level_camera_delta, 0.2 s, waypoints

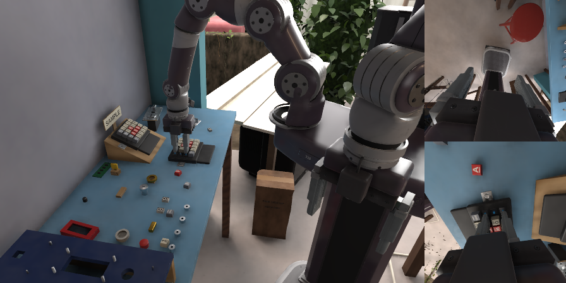R -113 548 837, 0 100 0, -98 0 19, 28. L 199 335 306, 0 100 0, -72 0 69, 94. Base. Camera 585, -1 53 85, 100 1 0

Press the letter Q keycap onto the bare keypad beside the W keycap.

R500490494500501500501 L500500500500500500500
